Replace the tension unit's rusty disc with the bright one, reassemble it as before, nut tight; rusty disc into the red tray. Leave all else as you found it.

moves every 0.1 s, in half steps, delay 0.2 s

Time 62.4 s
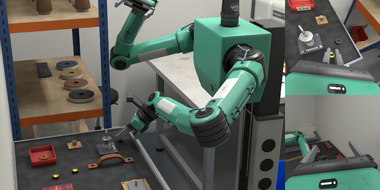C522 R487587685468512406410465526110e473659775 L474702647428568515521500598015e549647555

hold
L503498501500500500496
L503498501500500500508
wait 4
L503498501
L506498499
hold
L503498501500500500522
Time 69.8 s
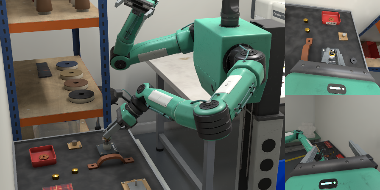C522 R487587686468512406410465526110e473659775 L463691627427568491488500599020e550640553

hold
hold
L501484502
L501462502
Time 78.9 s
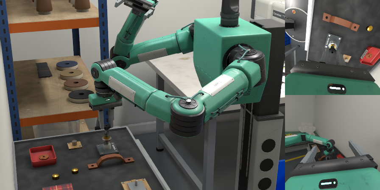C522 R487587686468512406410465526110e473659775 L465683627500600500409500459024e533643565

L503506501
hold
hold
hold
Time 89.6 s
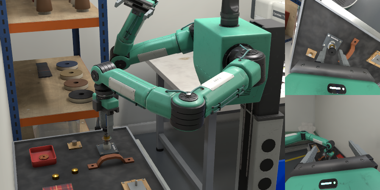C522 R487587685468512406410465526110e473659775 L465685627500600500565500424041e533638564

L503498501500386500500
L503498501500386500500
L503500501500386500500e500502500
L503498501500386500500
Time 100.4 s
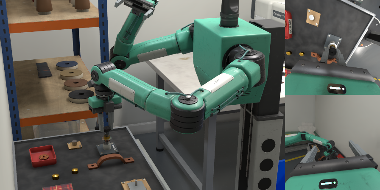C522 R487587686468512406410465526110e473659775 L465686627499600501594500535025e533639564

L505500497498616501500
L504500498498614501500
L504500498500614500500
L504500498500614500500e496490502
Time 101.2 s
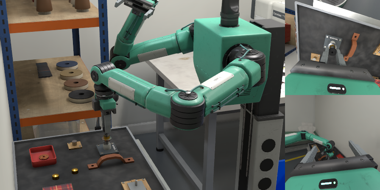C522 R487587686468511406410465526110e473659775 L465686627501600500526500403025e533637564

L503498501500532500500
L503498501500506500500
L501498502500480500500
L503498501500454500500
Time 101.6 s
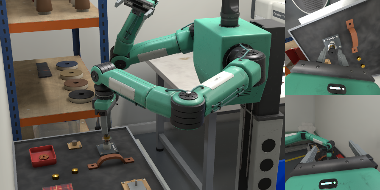C522 R487587686468512406410465526110e473659775 L465686627500600500478500402041e533637564

L503498501500424500500
L503498501500400500500
L503498501500390500500
L501498502500386500500
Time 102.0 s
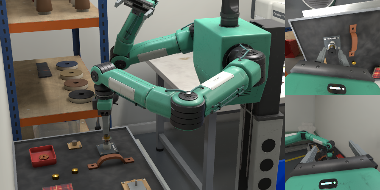C522 R487587686468512406410465526110e473659775 L465686627500600500509500400041e533637564

L501498502500386500500
L503498501500386500500
L503498501499386498500e498498501
L503498501499386498500
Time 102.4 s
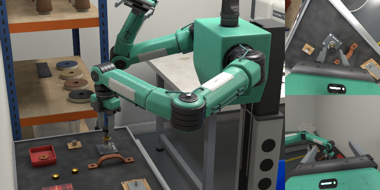C522 R487587685468512406410465526110e473659775 L465686627500600500579500439041e533638564

L501498502500386500500
L501498502500386500500
L501498502500386500500
L503498501500386500500
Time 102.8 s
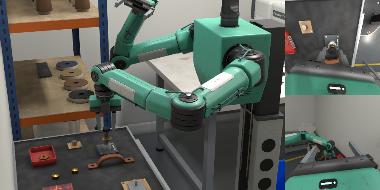C522 R487587686468512406410465526110e473659775 L465686627500600500598500518041e533639564

L503500501500386500500
L503498501499386498500
L501498502499386498500
L501498502498388501500
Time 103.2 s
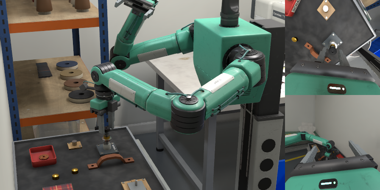C522 R487587686468512406410465526110e473659775 L465686627500600501553500585041e534640564

L503498501498388501500
L503498501500386500500
L503498501502386499500
L503498501499386498500e494502506
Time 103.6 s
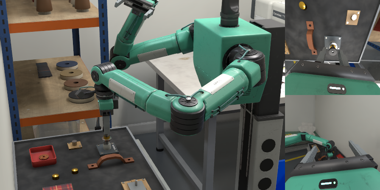C522 R487587686468512406410465526110e473659775 L465686627500600500474500596041e533641565

L503498501499386498500
L502498504500386500500
L501498502500386500500
L503498501499390498500
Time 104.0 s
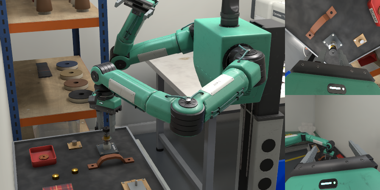C522 R487587685468512406410465526110e473659775 L465686627500600500411500545041e533642565

L503498501499412498500
L501498502500438500472
L501498502500468500500
hold
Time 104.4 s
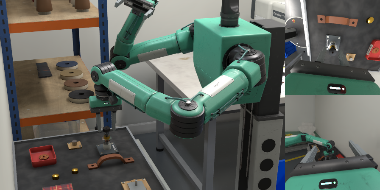C522 R487587685468512406410465526110e473659775 L465686627501600500404500471041e533644565

hold
hold
hold
L503498501500524500500
L503498501500552500500
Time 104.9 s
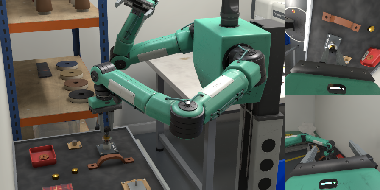C522 R487587686468512406410465526110e473659775 L465686627500600500409500458024e533644565

L503498501500580500500
L504498503501600502500e501488497
L504498503501610502500
L504498503501614502500
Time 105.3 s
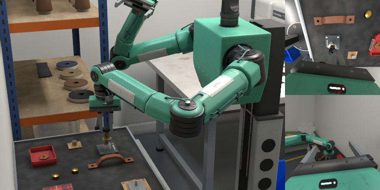C522 R487587686468512406410465526110e473659775 L465686627501600500400501500024e533644565

L505498502501614502500
L505498502501614502500
L505498502501614502500
L505498502501614502500
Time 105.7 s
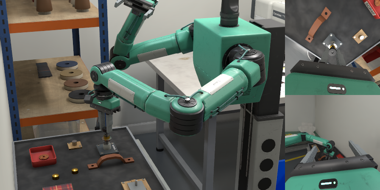C522 R486587686468512406410465526110e473659775 L464686627500600499432500573024e533642565

L507498501500614500500
L507498501500614500500
L506498499500614500500e498494501
L506498499500614500500
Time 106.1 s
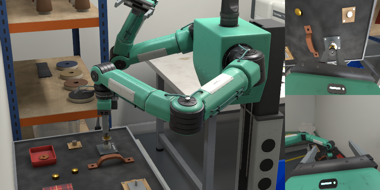C522 R486587686468512406410465526110e473659775 L464686627499600500509500600024e533641565

L506498499500614500500
L506498499500614500500
L505498497500614500500
L505498497500608500500e498494501
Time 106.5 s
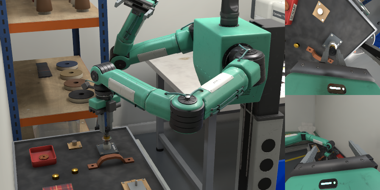C522 R487587686468511406410465526110e473659775 L464686627500600500580500560024e533640565

L505498497500586500500
L505498497501562502500
L505498497501550502500
L505498497500544500500
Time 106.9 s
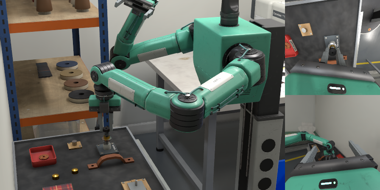C522 R487587686468511406410465526110e473659775 L465686627500600500600500495024e533639565

L503498496500532500500
L503498496500522500500
L503498496500518500500
L502498499500498500500
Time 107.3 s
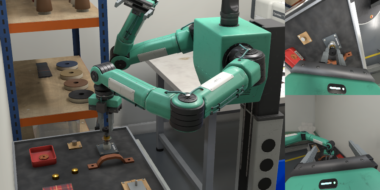C522 R487587686468511406410465526110e473659775 L465686627500600500595500469024e533639565

hold
hold
hold
hold
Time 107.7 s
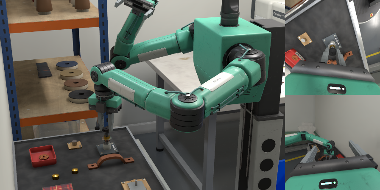C522 R487587686468512406410465526110e473659775 L465686627501600500595500467024e533639565

L502498499498496501518
L502494499
L504470500499492503500
L508446502499482507506
L515438503501450520500
L522444504504416534505
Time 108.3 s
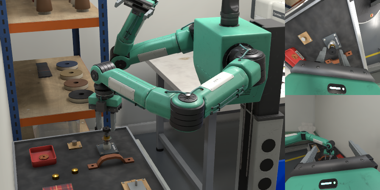C522 R487587685468512406410465526110e473659775 L465684627500600500595500470042e533638564

L529458503510398540500
L530468505518396542506
L527474504527398542500
L527474504534402543505
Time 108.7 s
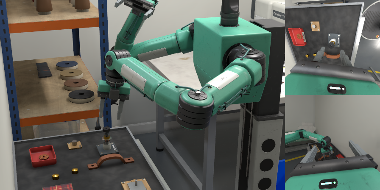C522 R487587686468511406410465526110e473659775 L469672628479598498595521522053e539635559

L527472504542404545500
L530472505549408544504
L527474504549420542500
L522476504547432538500e525522491
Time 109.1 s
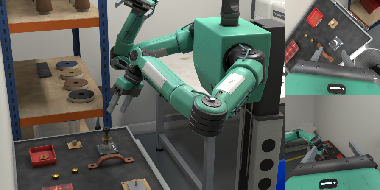C522 R487587685468512406410465526110e473659775 L474667628451587495546531583064e548638554

L518482504537450528500e517516493
L511488503526470518500
L506494503514486509500
hold
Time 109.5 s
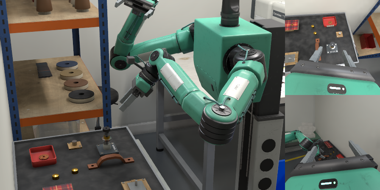C522 R487587685468512406410465526110e473659775 L479662629432573492494505600068e554643552

hold
hold
hold
hold
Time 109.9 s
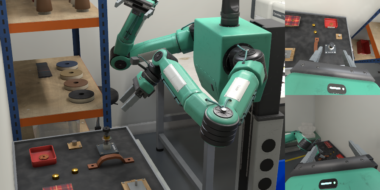C522 R487587685468512406410465526110e473659775 L479661629430571492488499599068e555644551

hold
hold
hold
hold
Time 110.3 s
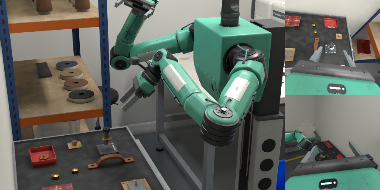C522 R487587685468512406410465526110e473659775 L479661629430571492488499599068e555644551

hold
hold
hold
hold
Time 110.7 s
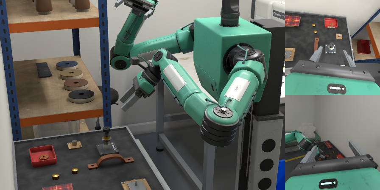C522 R487587685468512406410465526110e473659775 L479661629430571492488499599068e555644551

done
